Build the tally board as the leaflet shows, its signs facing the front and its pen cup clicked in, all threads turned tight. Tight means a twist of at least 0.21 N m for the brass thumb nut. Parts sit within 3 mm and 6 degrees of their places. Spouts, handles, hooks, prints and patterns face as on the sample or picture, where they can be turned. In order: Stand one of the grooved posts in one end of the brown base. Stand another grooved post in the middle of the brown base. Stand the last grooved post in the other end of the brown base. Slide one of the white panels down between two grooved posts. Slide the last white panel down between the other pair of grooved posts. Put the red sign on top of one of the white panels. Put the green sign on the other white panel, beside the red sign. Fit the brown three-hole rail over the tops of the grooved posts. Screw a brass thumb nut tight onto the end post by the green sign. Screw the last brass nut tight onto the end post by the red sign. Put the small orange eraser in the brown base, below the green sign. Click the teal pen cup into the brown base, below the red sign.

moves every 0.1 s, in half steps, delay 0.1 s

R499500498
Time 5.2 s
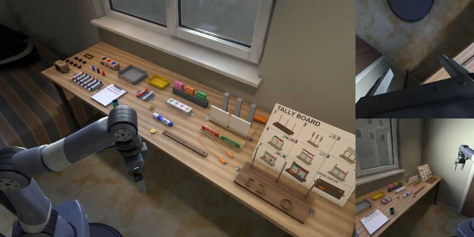C545 R459664353500600500465500594110e380633341

R499496498
R499488498e500490500
R500478500e500476500
R500468500e500466500
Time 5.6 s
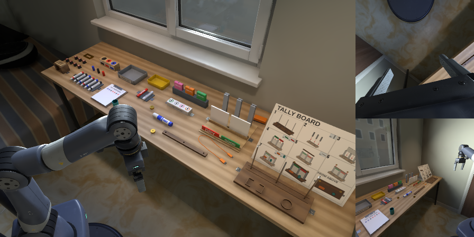C545 R459662353500600500465500594110e380632341

R499458498e500462500
R499450498e503460500
R499450498e503460500
R500452500e500458500
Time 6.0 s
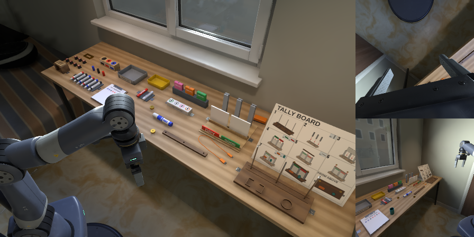C545 R459652353500600500465500594110e381625341

R500456500e500456500
R499458498e500456500
R499460498e500460500
R499456498e500458500
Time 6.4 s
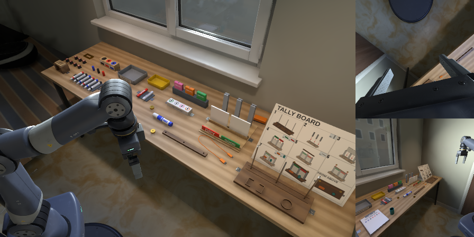C545 R459643353500600500465500594110e381615341

R499454498e500456500
R499458498e500458500
R500458500e500458500
R500458500e500458500
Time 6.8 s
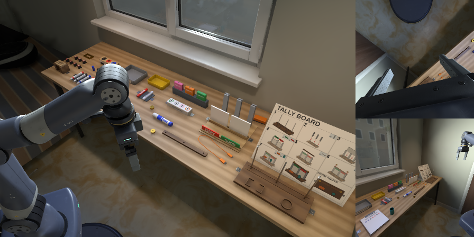C545 R459633353500600500465500594110e381605341

R499454498e500458500
R499454498e499456498
R499456498e500456500
R499456498e500456500
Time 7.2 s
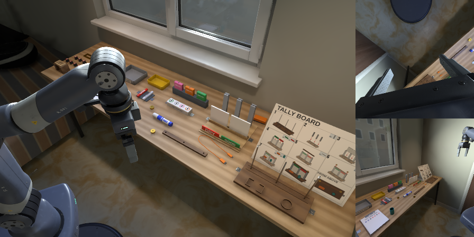C545 R459623353500600500465500594110e381596341

R499456498e500458500
R499458498e500458500
R500464500e497460500
R500474500e494462499
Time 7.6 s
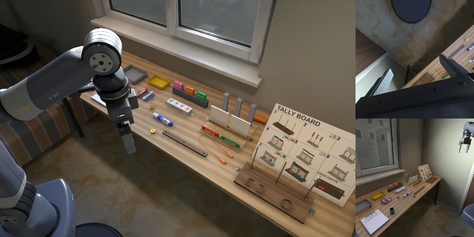C545 R459614353500600500465500594110e381586341

R499482498e497474500
R499492498
hold
hold
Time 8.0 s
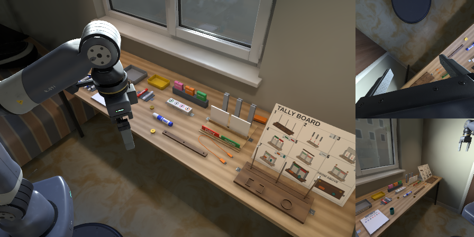C545 R459611353500600500465500594110e380580341

hold
hold
B505499503
B513497508
B521495513
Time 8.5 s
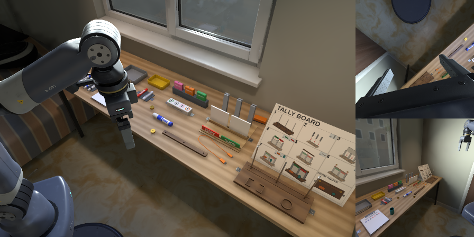C545 R459611353500600500465500594110e381581341

B529493517
B536492521
B542490525
B547489529
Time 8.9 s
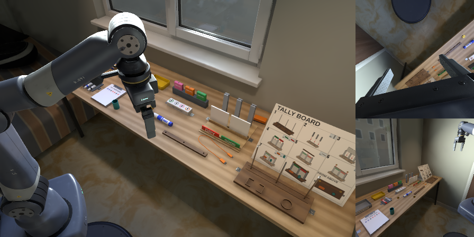C545 R470611361500600500460500592110e393581345

B554488533
B559488535
B562487537
B565486539
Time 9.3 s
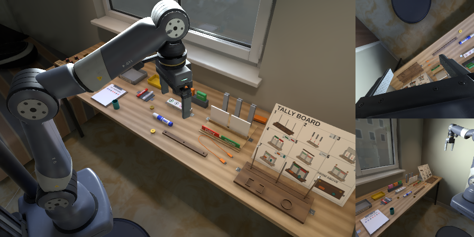C545 R491611377500600500452500587110e415581353

B567486540
B569485542
B569485542
B568485541
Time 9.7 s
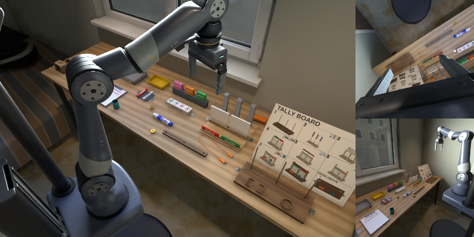C545 R517611402500600500440500580110e441581367

B566486540
B564487539
B560487536
B557488534
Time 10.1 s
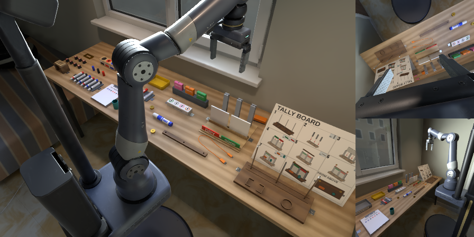C545 R536611428500600500431500572110e466581383

B551489531
B545490528
B540491524
B532492519
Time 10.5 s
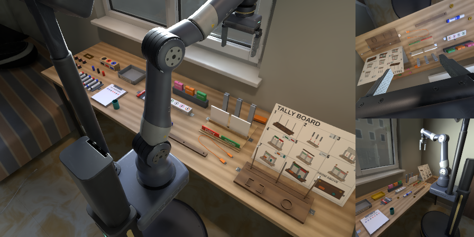C545 R548611446500600500425500566110e484581398

B525494515
B518496511
B509498506
hold
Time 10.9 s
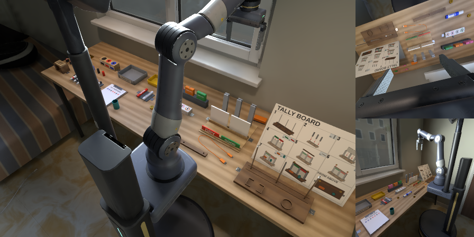C545 R554611458500600500422500562110e492581406

hold
hold
hold
R505512503500494500460
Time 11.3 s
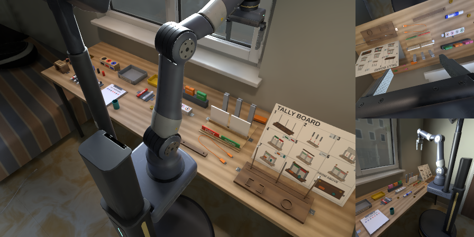C545 R554611458500600500422500562110e492581407

R512528506500486500460
R523554513500472500460
R532580521500460500460
R539598528500452500460
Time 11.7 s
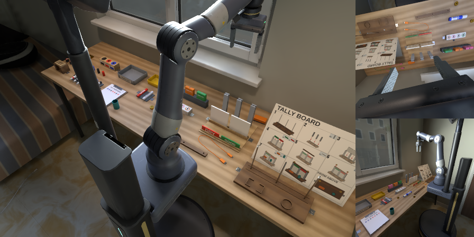C545 R557620461500600500413500549081e494581408

R545610531500446500467
R547614531500442500500
R546612530502442499500
R545612531502444499500
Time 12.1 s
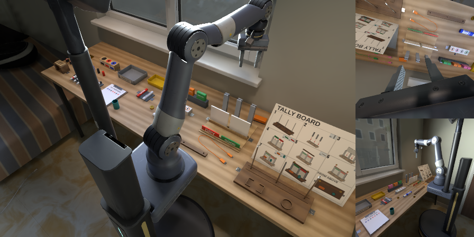C545 R566642467499600499401499515050e501584413

R546614533502442499500
R546616533500442500500
R546616530500442500500
R546614530502442499500
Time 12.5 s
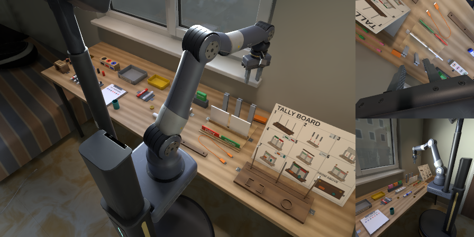C545 R577670475499600499406499466044e512590422

R543610529502444499500
R539606528502448499500
R533596522500454497500
R521572514500466497500
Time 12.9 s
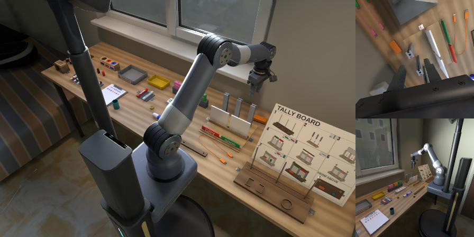C545 R586695481499600500427499432044e524602431

R515552509502478499500
R508532504
R503520500
R499510498
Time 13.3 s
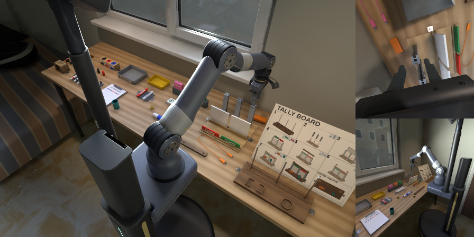C545 R589705483500600500437500422044e529608435

R499502498500500500500
R499498498
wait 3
R498498497
R498496497
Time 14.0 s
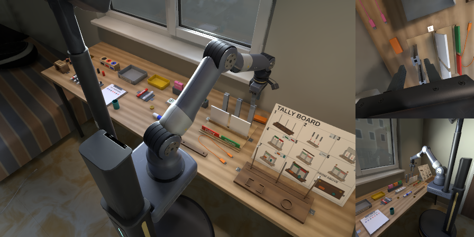C545 R589706483500600500437500422044e530609436

hold
hold
hold
R498510497500500500494
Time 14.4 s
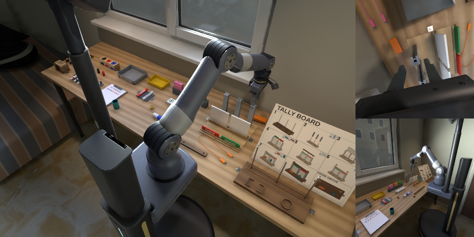C545 R589706483500600500437500422044e530609436

R498524497
R496542498
R497554500
R499552498
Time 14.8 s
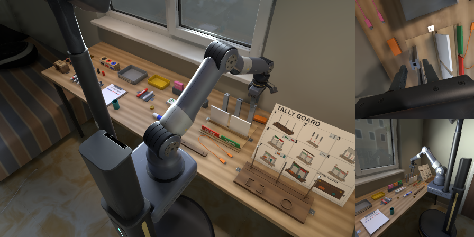C545 R589713483500600500437500422038e531611437

R499542498
R499528498
R499518498
hold
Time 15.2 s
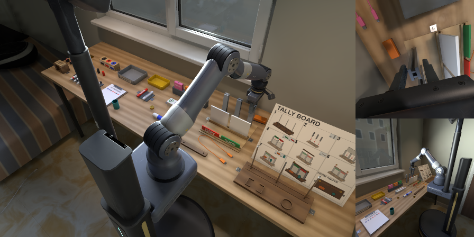C545 R588722483500600500437499422038e534615439

R499502498
hold
hold
R499498498500500500462
hold
